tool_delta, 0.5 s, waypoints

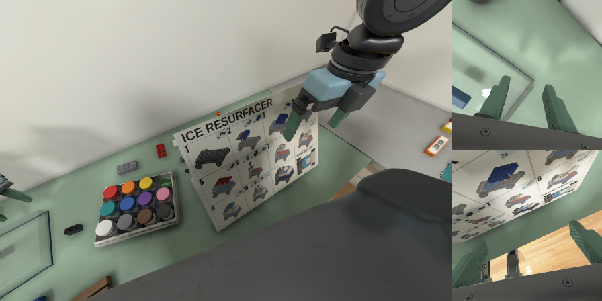R 189 233 236, 0 100 0, 95 0 33, 110. L -552 400 115, -11 99 5, 47 1 88, 45. Base. Camera 477, 0 80 60, 100 0 0

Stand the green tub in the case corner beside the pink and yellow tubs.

L584419514500500500500 B500500500
